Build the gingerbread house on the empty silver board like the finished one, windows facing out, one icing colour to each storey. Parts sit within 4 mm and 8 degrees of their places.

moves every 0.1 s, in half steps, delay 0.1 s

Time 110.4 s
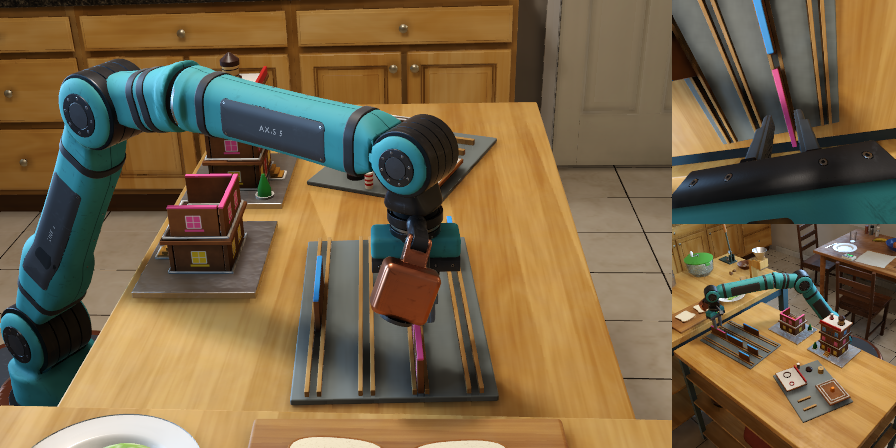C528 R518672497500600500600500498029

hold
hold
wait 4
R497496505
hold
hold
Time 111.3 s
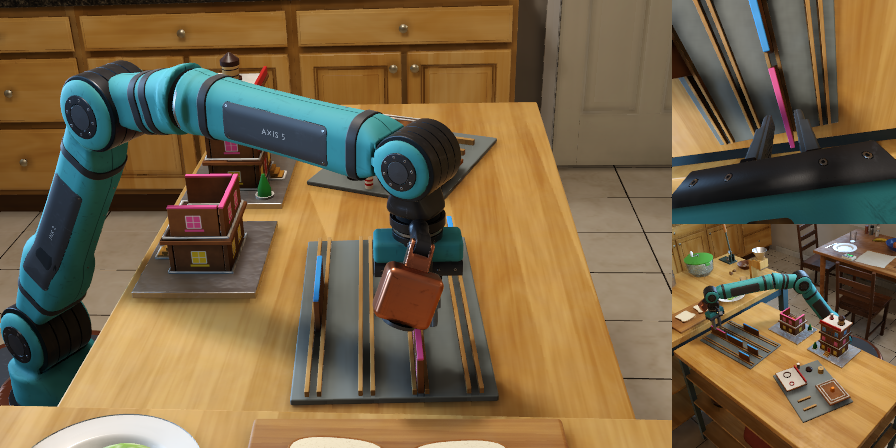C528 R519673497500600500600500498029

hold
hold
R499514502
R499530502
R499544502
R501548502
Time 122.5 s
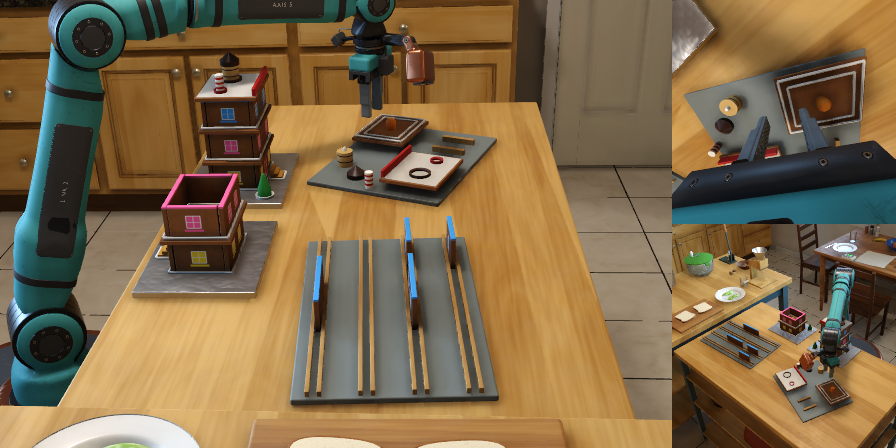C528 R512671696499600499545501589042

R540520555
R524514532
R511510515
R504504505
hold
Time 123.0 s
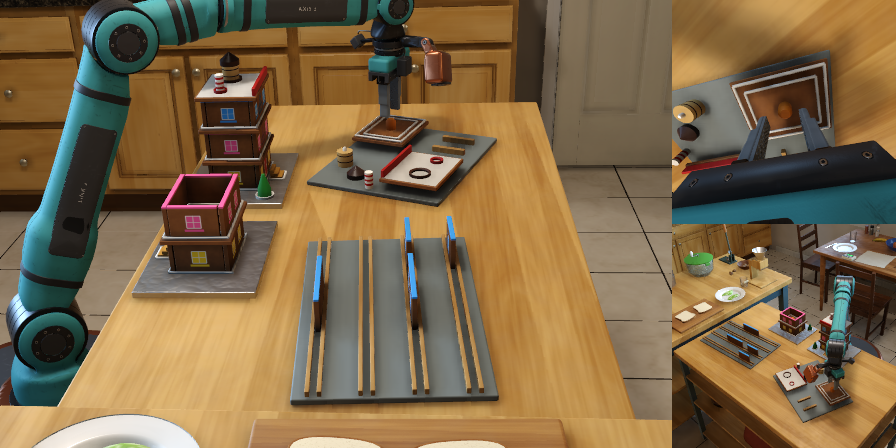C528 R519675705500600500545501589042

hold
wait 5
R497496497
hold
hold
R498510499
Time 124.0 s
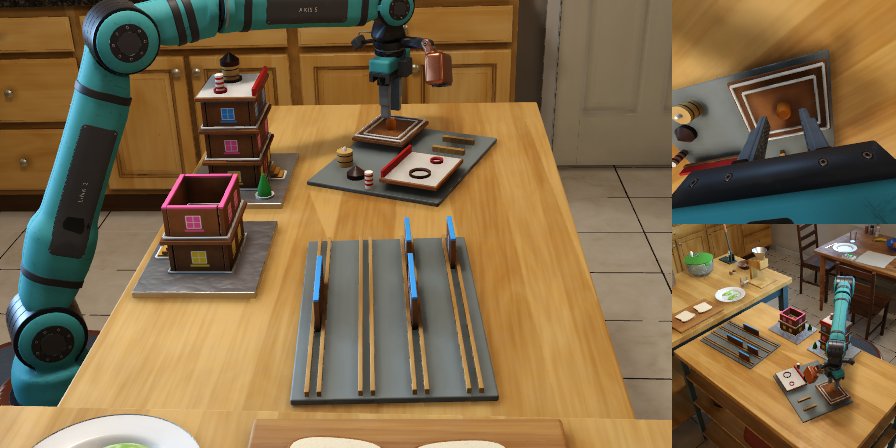C528 R519675705500600500545500589042

R498526499
R498538499
R498540499
R498530499
R499518498
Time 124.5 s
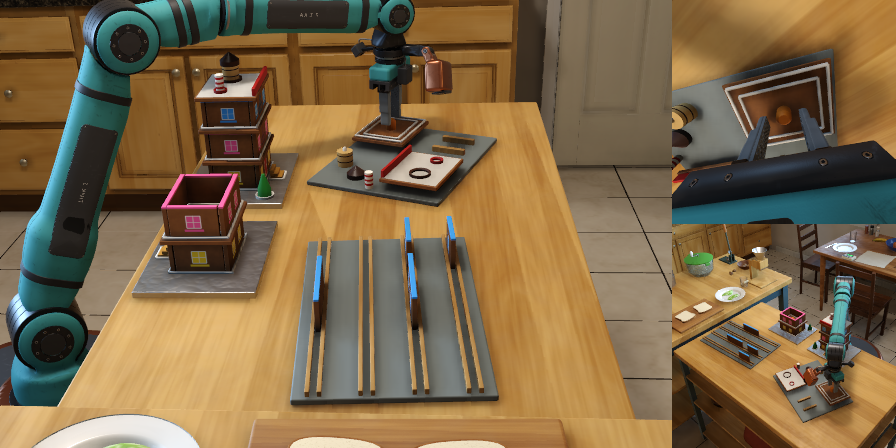C528 R519681705500600500545500589042

R498508499
hold
hold
hold
hold
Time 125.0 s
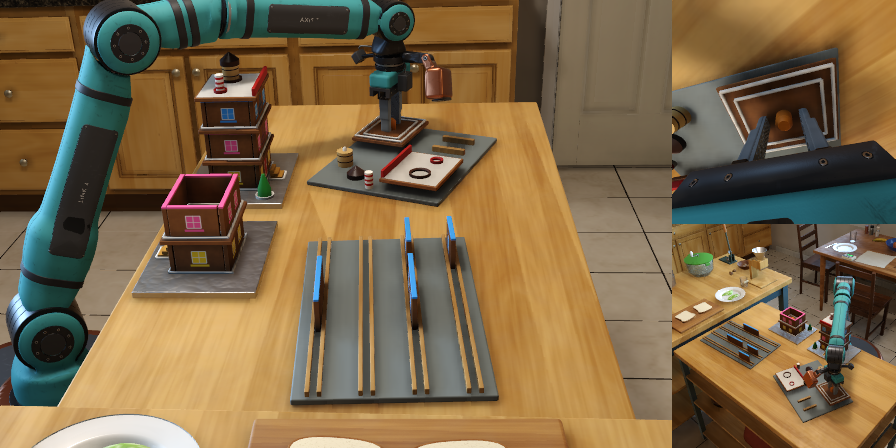C528 R519683705500600500545500589042

R498496499502500499478
hold
hold
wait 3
R498480499
R497460497
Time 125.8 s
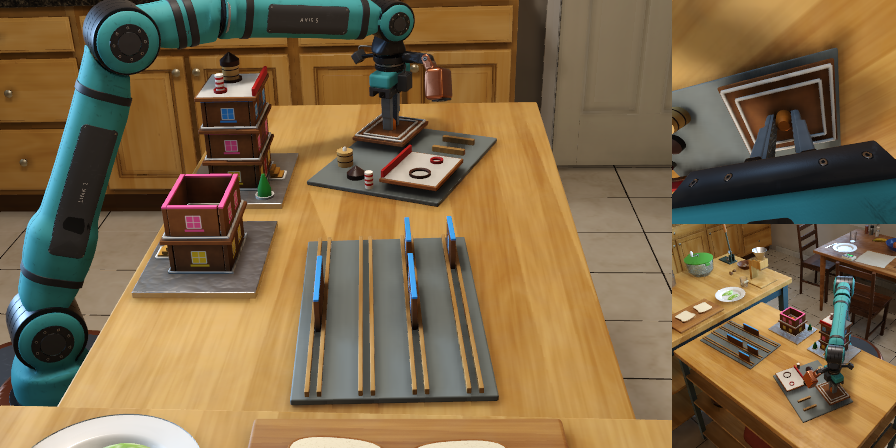C528 R519683705500600500545500589021

R494426494
R489396485
R478368469
R464354450
R449352428
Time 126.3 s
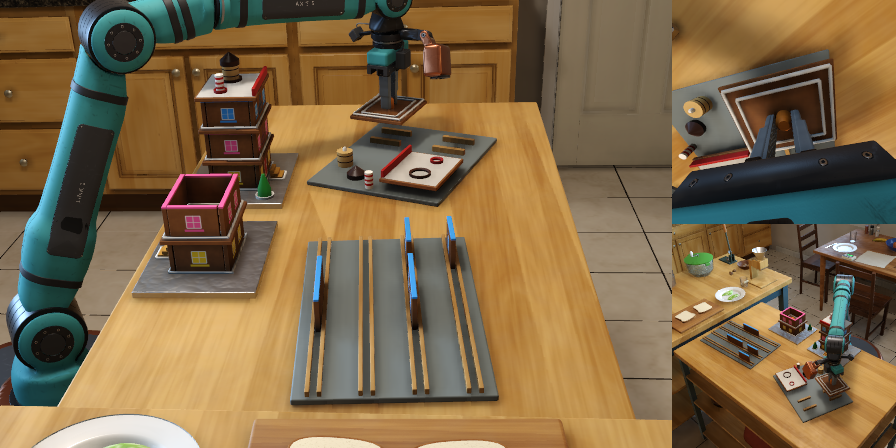C528 R517665701500600501545500589021

R435362411
R424378393
R416394381
R409410371498498501500
R407424365498496501500
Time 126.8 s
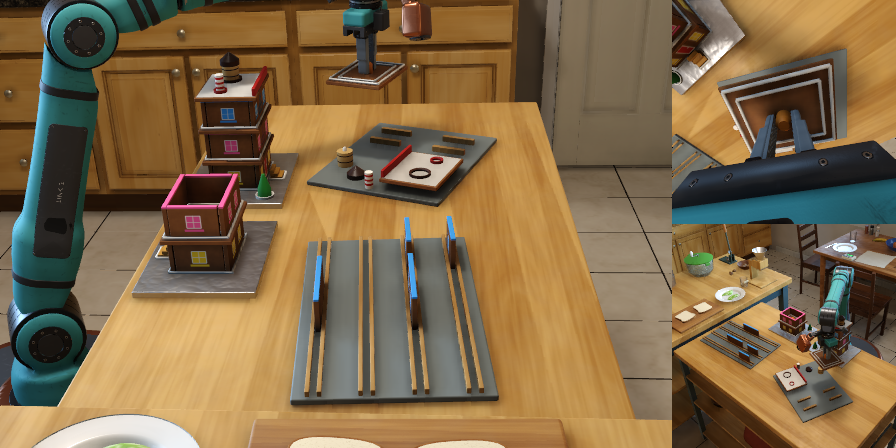C528 R503642682500600501545499589021

R401436361498492501500
R400446357500490500500
R398456355500486500500
R397462354500484500500
R397470354500482500500
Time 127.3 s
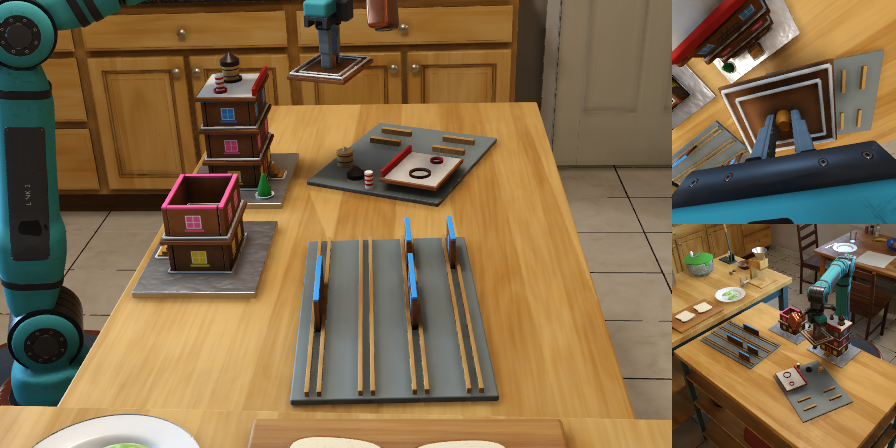C528 R485632655500600501539499592021

R397476352498482501500
R397480352498480501500
R397484352498480501500
R397490352500480500500
R396496350500482500500
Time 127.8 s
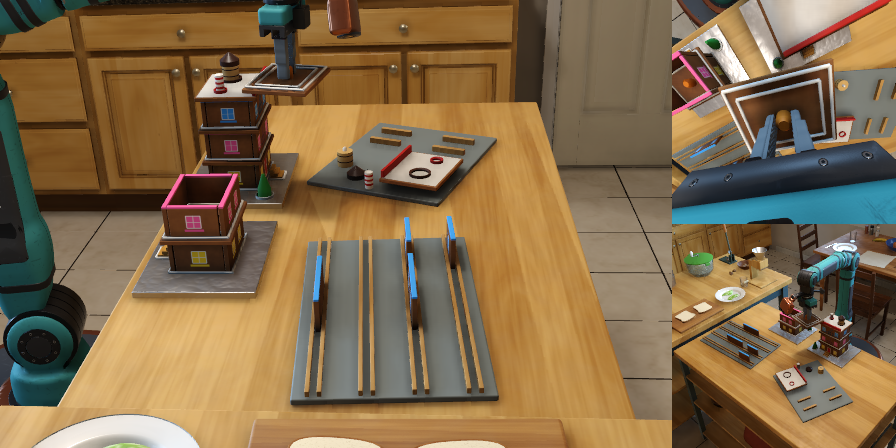C528 R467628626500600501527499596021

R396502350500482500500
R397510352498482501500
R397522354498480501500
R400536357498480501500
R408556369498482501500
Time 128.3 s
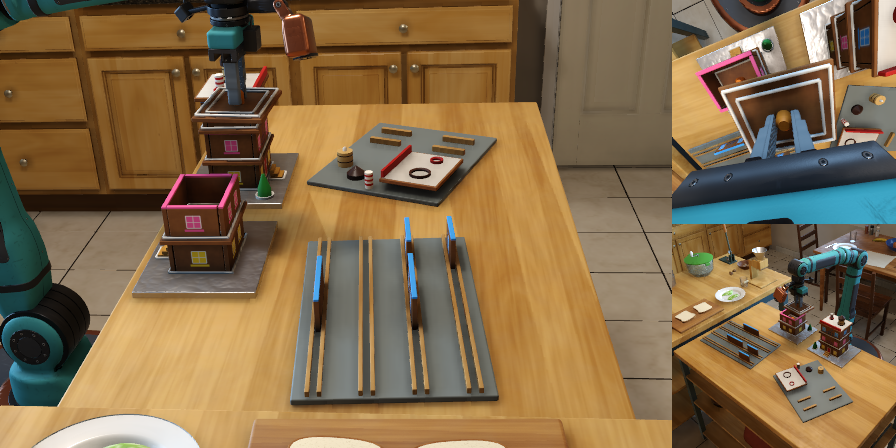C528 R448631598499600502515499599021

R419572385498486501500
R438586412
R456588438498494501500
R474578464
R486560481
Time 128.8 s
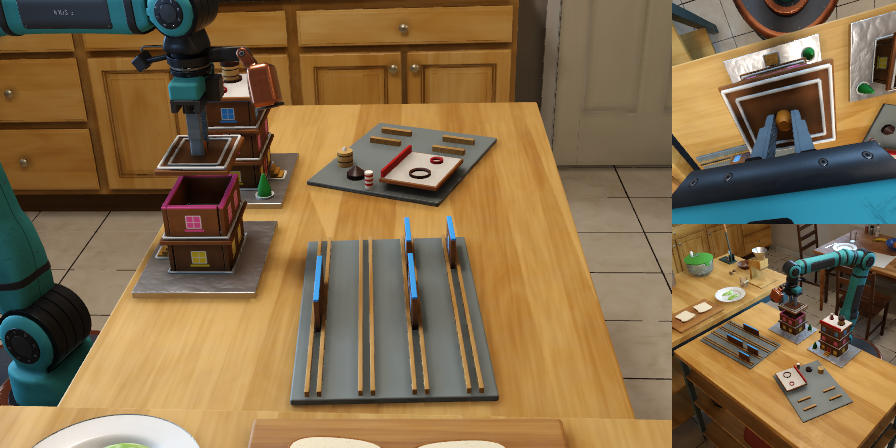C528 R436646581499600501508499600021

R493538492
R497522497
hold
R498504501
hold
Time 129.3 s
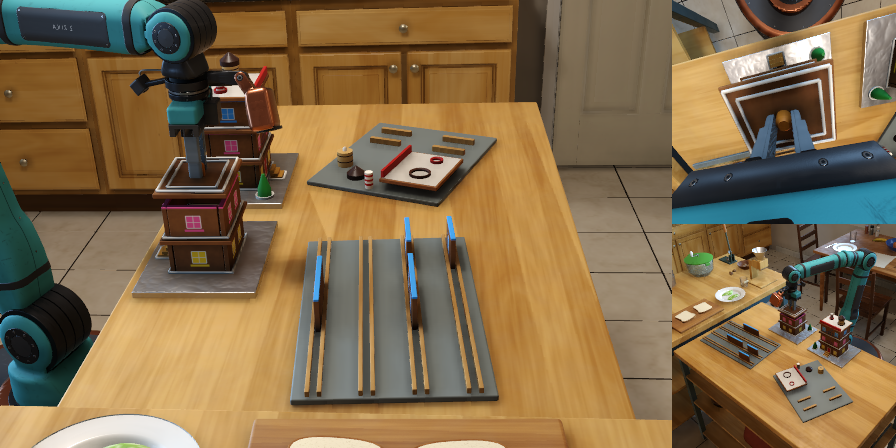C528 R436652580499600501508499600021

hold
hold
hold
hold
hold
R499498502
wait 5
R498500501
R498504501
R498508501
R498512501501500498500
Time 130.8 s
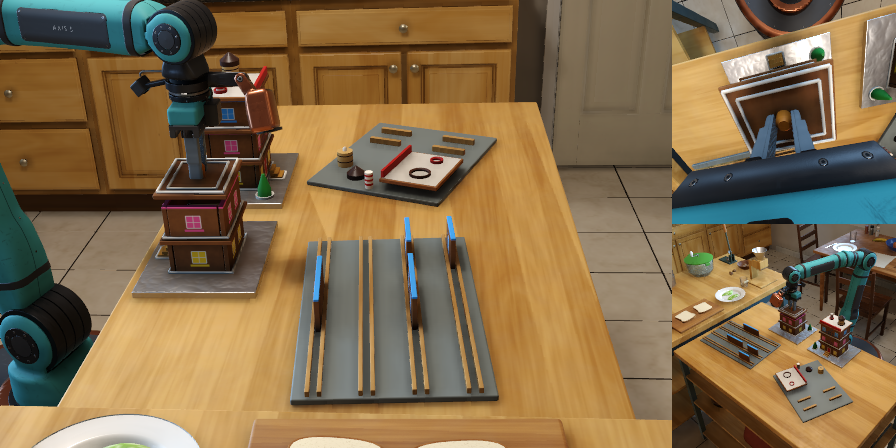C528 R436653580499600501508499600021

R498512501
R498514501
R498514501
R498512501
hold
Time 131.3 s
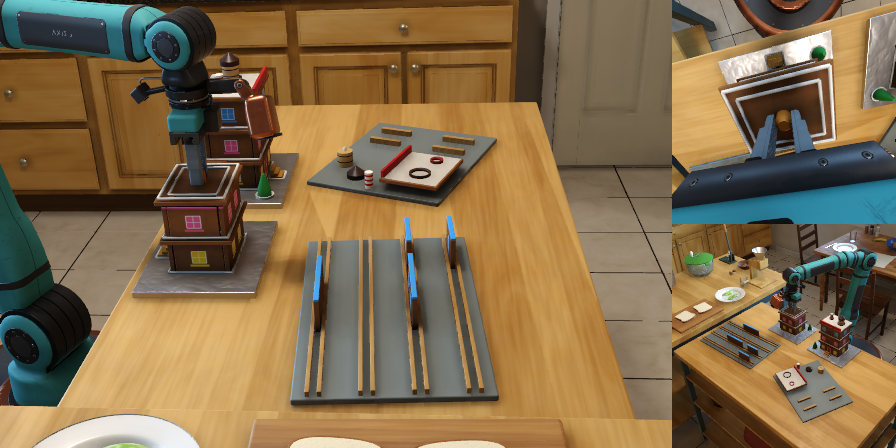C528 R436656580500600501508499600021

hold
hold
R498500501500500500515
hold
hold
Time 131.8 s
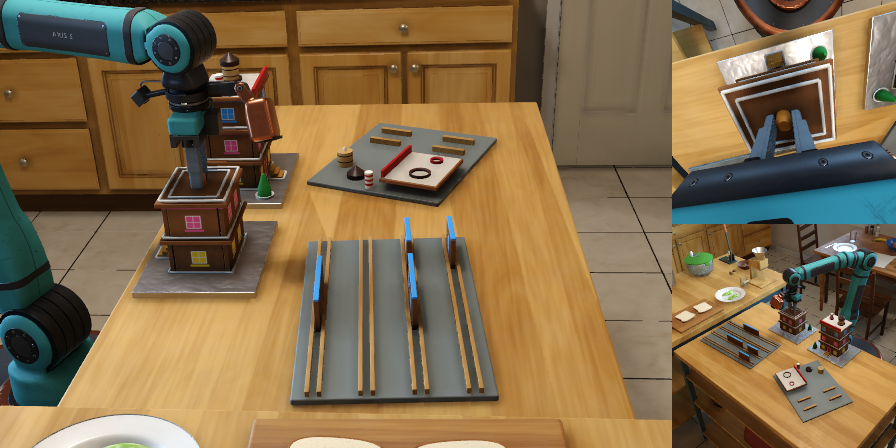C528 R436656580500600501508499600036

hold
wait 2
R500478500
R506460500500498500500
R534440496500492500500
R569436492500482500500
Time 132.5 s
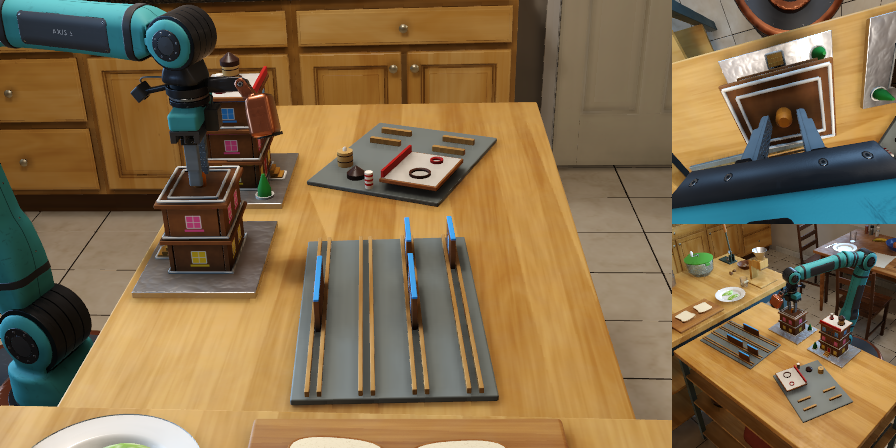C528 R437652580500600501507499600036

R613452487500460500500
R648474484500438500500
R671502484500418500500
R681520483500408500500
R681534483500404500500
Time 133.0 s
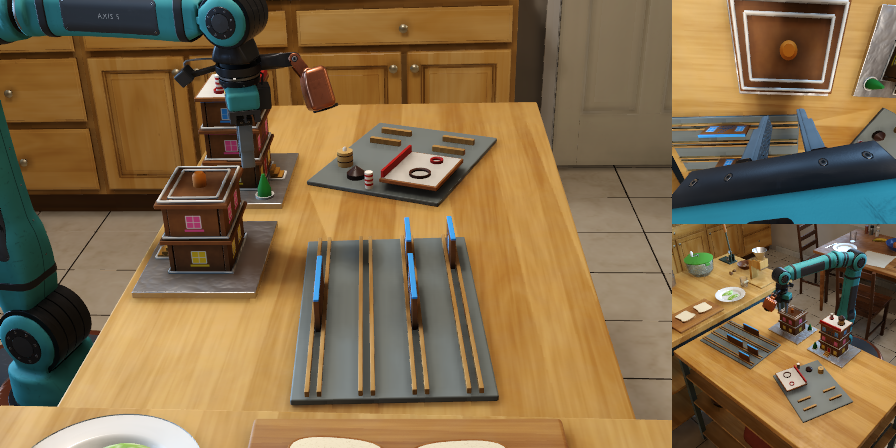C528 R463648577499600501469499595036

R680542481499402498500
R678548482499402498500
R678552482501400498500
R678554482501400498500
R678556482501402498500
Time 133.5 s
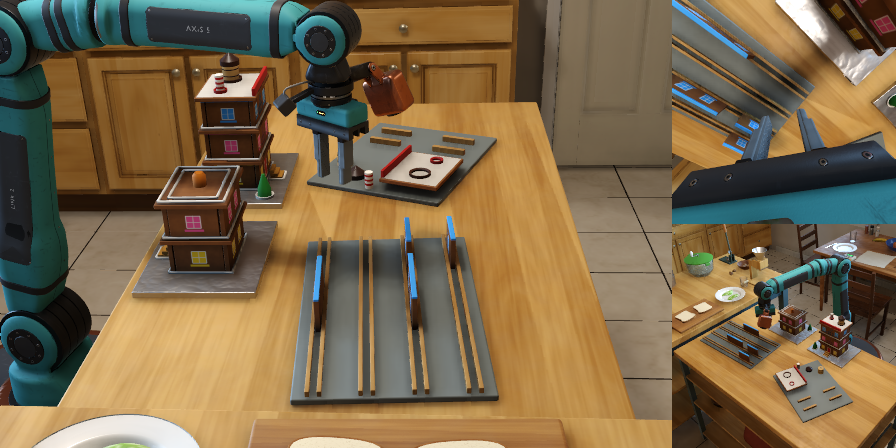C528 R498657574499600500417499556036

R674556483499406498500
R664556484499416498500
R646554485500434500500
R622548488500454500500
R591542491
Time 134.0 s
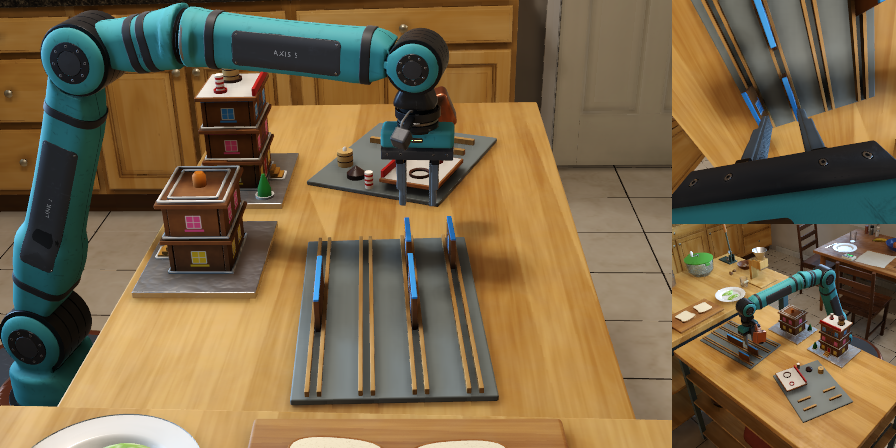C528 R529667571499600500400499507036

R563534494499488498500
R536524495
R516516497
R506508498
hold
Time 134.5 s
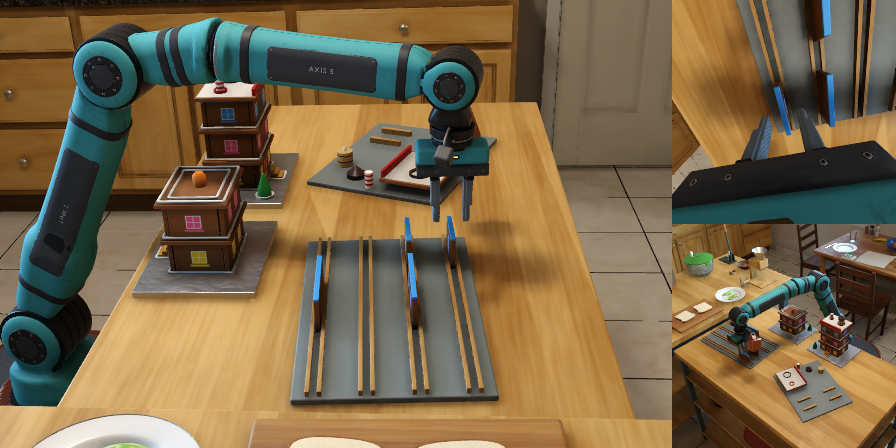C528 R537673571500600500400500502036

hold
R498498501
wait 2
R498514501500500500493
R498530501
R498546501
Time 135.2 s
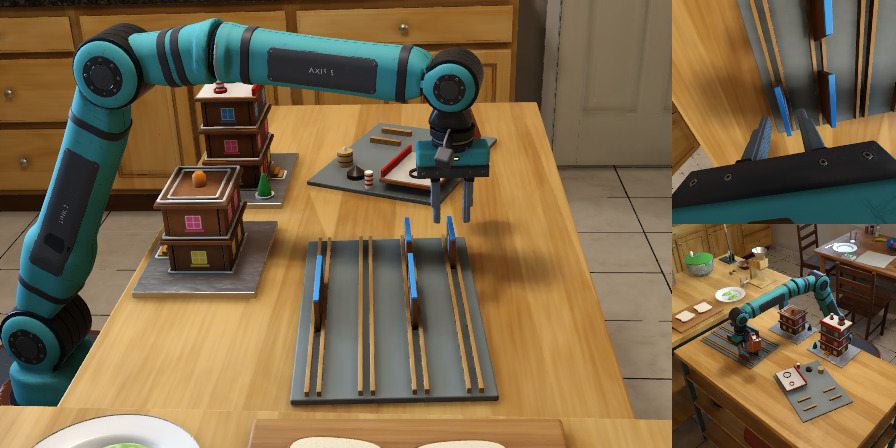C528 R537674571500600500400500502029

R498548501
R498538501
R498524501
R498512501
hold
